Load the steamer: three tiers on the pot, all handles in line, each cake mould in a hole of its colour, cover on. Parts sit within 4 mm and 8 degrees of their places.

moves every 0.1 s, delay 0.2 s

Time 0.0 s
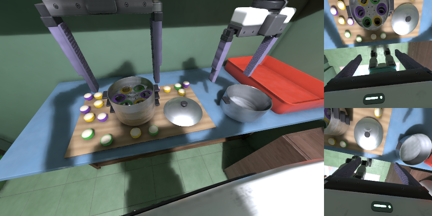C548 R558552331500600500597500525128e611495280 L479539302500600500597500525128e417488265 E485548

hold
E500490
E501465
E501433
E502408
E502400
E501415
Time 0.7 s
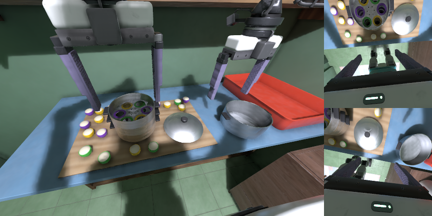C535 R558557329500600500597500525128e612500277 L480544300500600500597500525128e417493262 E486535

E501446
hold
hold
hold
hold
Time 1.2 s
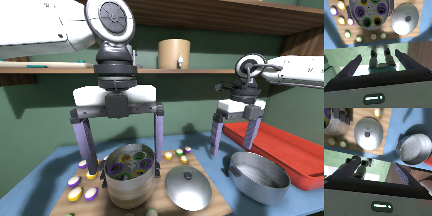C517 R559564328500600500597500524128e612507276 L480551299500600500597500524128e417500262 E486517

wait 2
E500502
E500519
E501548
E502580
E503601
E503602
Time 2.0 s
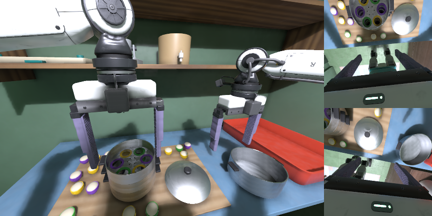C524 R559561328500600500597500524128e612504275 L480548299500600500597500524128e417497262 E486524

E503582
hold
hold
hold
hold
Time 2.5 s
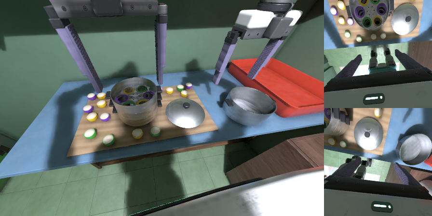C549 R561551330500600500597500522128e613494277 L481538303500600500597500522128e417487267 E487549

hold
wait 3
R501500500
R504499500500501500500
R507499500501503500500
R511499499501505500500e506501492
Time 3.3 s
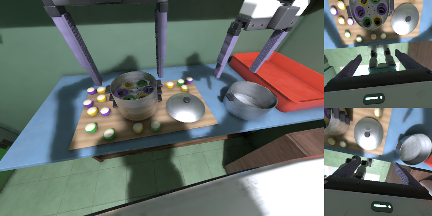C550 R561551330500600500598500522128e613494277 L481538303500600500597500522128e418487267 E487550

R514499498501505500500e507500490
R516498498501506501500e508502489
R518499498501508501500e510504487
R520499497501508501500e511505486
R521500495501509501500e512506485
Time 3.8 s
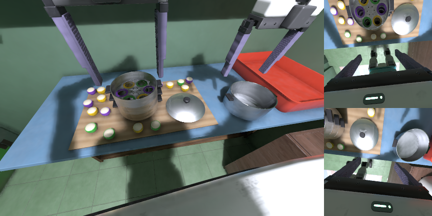C550 R568550330499600502599501512128e617495273 L481538303500600500597500522128e418487267 E487550

R522502494501510502500e513508484
R522504494501510502500e513510483
R521505493500510503500e513513484
R520507492500510504500e514517484
R517509492500510504500e513518485
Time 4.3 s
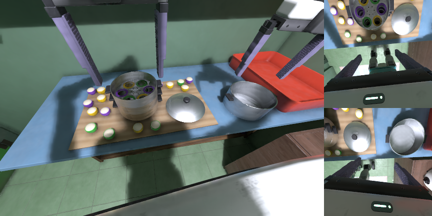C550 R581551326495600505599506492128e625501262 L481538303500600500597500522128e417487267 E487550

R514512492499509505500e512520487
R510514492498508505500e511522490
R505515492498508506500e510524492
R500517493498507506500e508525496
R495517495498505506500e507526498
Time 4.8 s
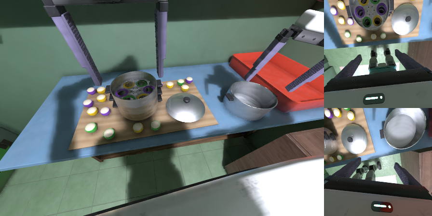C550 R588558322485599505595516474128e632514255 L481538303500600500597500522128e418487267 E487550

R491517496498503506500e504525503
R486516497498501505500e503528507
R481515498498500505500e501527512
R478514499498499504500
R475512500498498503500e496523517
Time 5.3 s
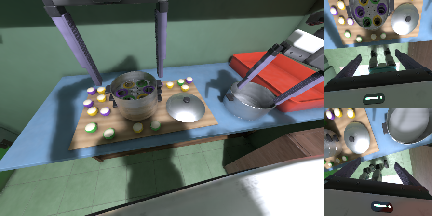C550 R582567320474596503591526469128e635529257 L481538303500600500597500522128e417487267 E487550

R472509501498497503500e494520521 Le501499500
R471506501499496502500e493515522
R468503501500494500500e491511526
R469502501501494499500e490506524
R472500501502494498500e490502522
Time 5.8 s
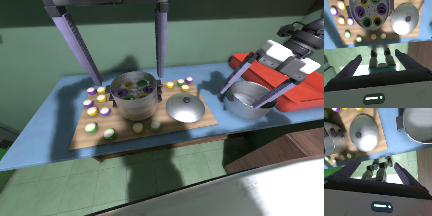C550 R566572320470596498592528474128e631539269 L481538303500600500597500522128e418487267 E487550

R474499500502494497500e488499524
R476498500502494496500e487495523
R479496500503495495500e487492522
R481496500504495494500e488489520
R484496500504495494500e488488517 Le500500500
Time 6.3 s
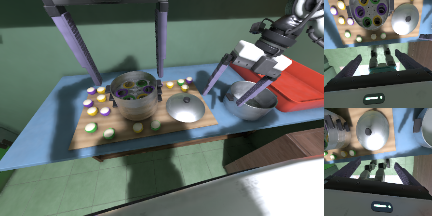C550 R552571320478597499597522486128e624537282 L481538303500600500597500522128e418487267 E487550

R486495500504496494500e489486514
R488496500504497494500e489487513
R491496500504497494500e489485511
R493495500504497494500e491487509
R495495501504498495500e493487506
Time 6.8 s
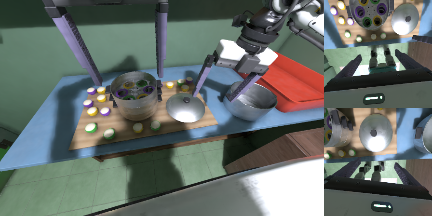C550 R545569320490599506599510495128e617530291 L481538303500600500597500522128e418487267 E487550

R496496501504498495500e494488505
R497497501504499496500e494490504
R498497501503499497500
R499498500502499498500
R499498500501500498500e498493501
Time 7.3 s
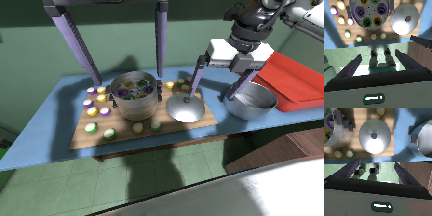C550 R543567321499599513600502498128e613524294 L481538303500600500597500522128e418487267 E487550

hold
hold
hold
hold
B502500500
B511500500
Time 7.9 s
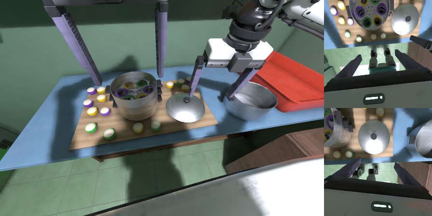C550 R543566321500599514600500498128e612522294 L481538303500600500597500522128e418487267 E487550

B526500500
B541500500
B550500500
B554500499
B551500499
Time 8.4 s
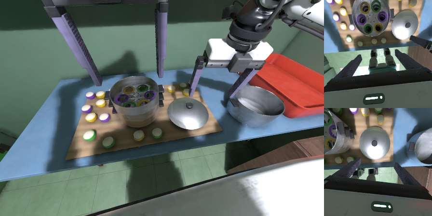C550 R543566321500599514600500498128e612522294 L481538303500600500597500522128e418487267 E487550

B543500500
B530500500
B515500500
B502500495
B497500482
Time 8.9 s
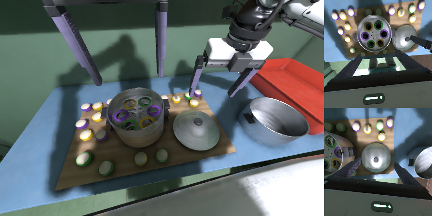C550 R543567321500599513600500498128e612522293 L481538303500600500597500522128e418487266 E487550

B498500466
B499500452
R501501501 L501501502 B499500441
B499500434
B499500432
